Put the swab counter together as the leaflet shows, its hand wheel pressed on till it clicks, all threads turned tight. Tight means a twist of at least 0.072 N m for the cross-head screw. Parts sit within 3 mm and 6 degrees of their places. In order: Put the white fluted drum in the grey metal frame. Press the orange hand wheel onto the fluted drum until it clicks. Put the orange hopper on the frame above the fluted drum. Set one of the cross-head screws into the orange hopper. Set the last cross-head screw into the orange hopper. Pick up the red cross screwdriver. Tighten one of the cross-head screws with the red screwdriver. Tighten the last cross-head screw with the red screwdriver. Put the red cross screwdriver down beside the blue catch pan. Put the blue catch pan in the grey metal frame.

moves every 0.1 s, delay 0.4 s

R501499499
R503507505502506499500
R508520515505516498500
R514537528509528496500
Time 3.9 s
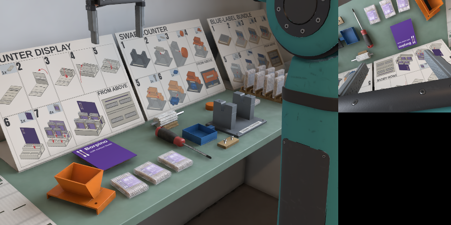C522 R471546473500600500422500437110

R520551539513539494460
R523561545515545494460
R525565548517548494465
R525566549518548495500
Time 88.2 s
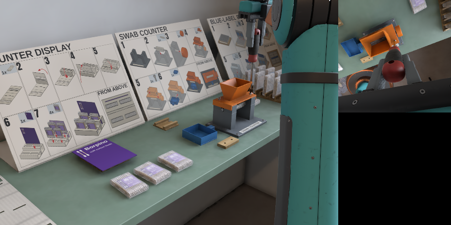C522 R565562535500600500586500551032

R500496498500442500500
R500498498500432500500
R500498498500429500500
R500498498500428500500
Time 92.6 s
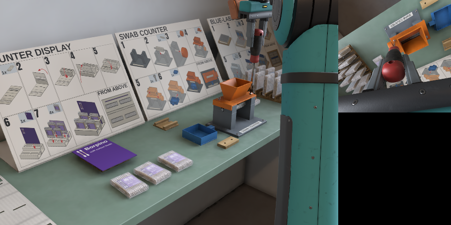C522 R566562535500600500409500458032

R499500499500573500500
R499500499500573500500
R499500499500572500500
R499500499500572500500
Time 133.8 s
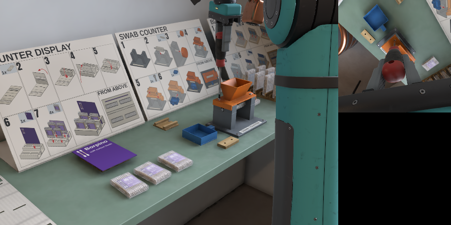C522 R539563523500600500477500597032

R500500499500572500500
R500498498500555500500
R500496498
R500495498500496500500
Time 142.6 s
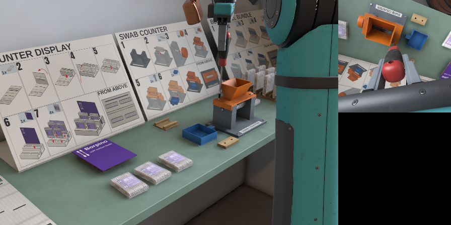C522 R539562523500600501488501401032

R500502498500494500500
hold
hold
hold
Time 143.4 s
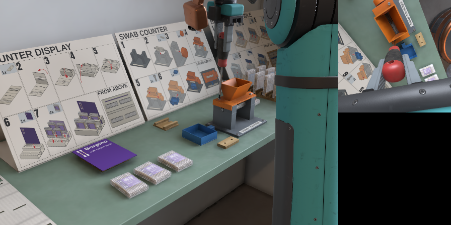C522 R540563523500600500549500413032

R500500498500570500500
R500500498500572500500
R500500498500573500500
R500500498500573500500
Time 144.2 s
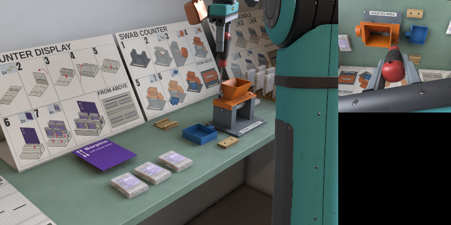C522 R539563523500600500446500416032

R499500499500573500500
R499500498500573500500
R500500498501574500500
R500500498501574500500
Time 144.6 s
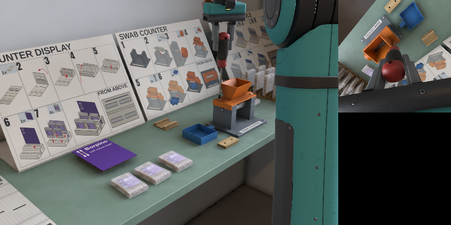C522 R539563523500600500402500482032

R500500499500573500500
R500500499500573500500
R500500499500573500500
R500500499500573500500
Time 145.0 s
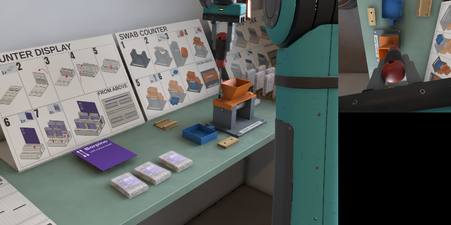C522 R539563523500600500419500559032

R500500499500573500500
R500500499500573500500
R500500499500573500500
R500500499500573500500
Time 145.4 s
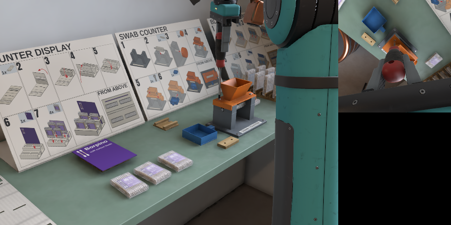C522 R539563523500600500487500599032

R500500499500572500500
R500498499500555500500
R500495499
R500495499500496500500
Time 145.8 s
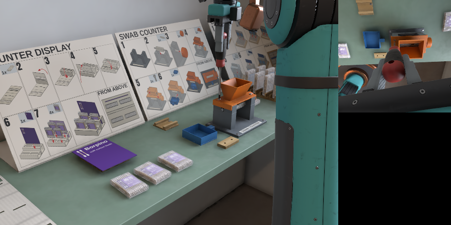C522 R539563523500600500555500583032

R500495499500464500500
R500497498500441500500
R500498498500430500500
R499498498500427500500
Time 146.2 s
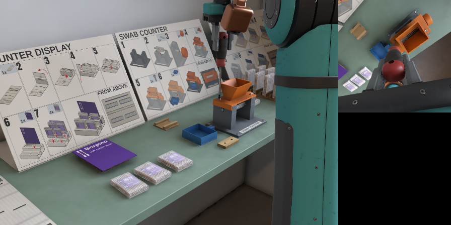C522 R539563523500600500595500532032

R499498498501426500500
R499498499501426500500
R500498498501426500500
R500498498500426500500
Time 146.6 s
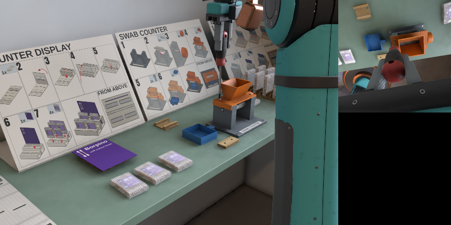C522 R540562523500600499558500581032

R500498498500425500500
R500498499500425500500
R500498499501426500500
R500498499501426500500
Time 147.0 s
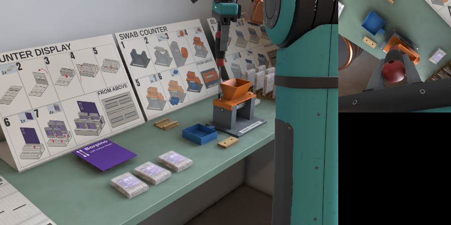C522 R539562523500600500479500598032

R500498498500426500500
R500498498500426500500
R500499498500427500500
R500501498500445501500
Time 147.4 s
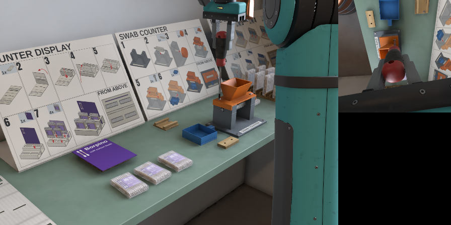C522 R539562523500600500413500549032

R500503498500467501500
R500503499
hold
hold
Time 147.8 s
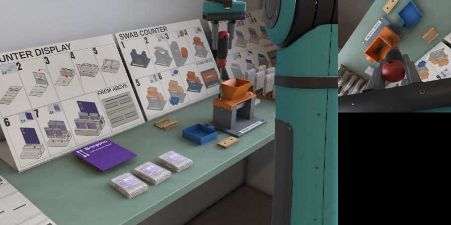C522 R539562523501600500405501470032

hold
R499500499500522500500
R500501499500545500500
R500501499500563500500
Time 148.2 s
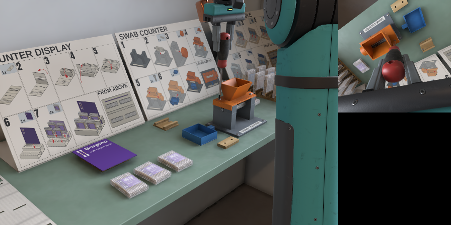C522 R539563523500600500412500452032

R500501499500569500500
R499501499500571500500
R499501499500572500500
R499501499500572500500
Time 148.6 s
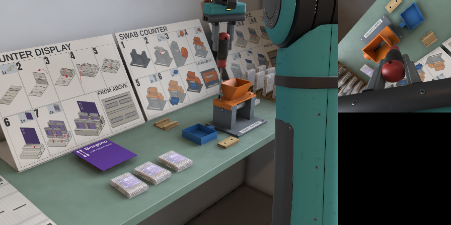C522 R539563523500600500403500477032

R499501499500572500500
R500501499500572500500
R500501499500572500500
R500501499500573500500
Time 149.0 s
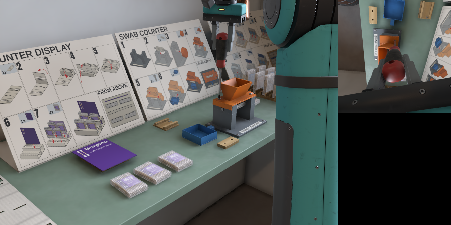C522 R539563523500600500415500553032

R499501499500573500500
R499501499500563500500
R499501499500542500500
hold
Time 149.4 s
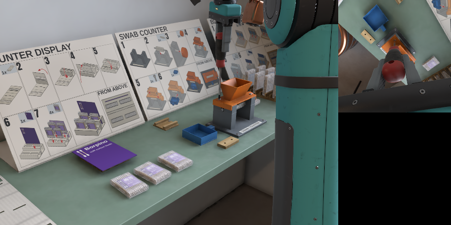C522 R539563523500600500469500595032

R500501499
hold
hold
R500494498
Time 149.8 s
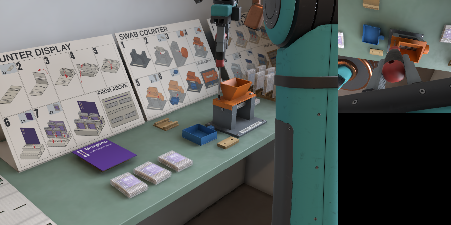C522 R539563523500600500538500592032

R499486498500503500500
R497476494499504499500
R493469486498505497500
R483479468495508492500
R473497451491511487500
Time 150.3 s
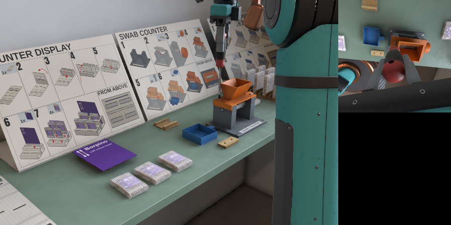C522 R539563523500600500541500591032

R466534445487513483500
R463545441486514481500
R463546437486514481500
R463545436486514481500
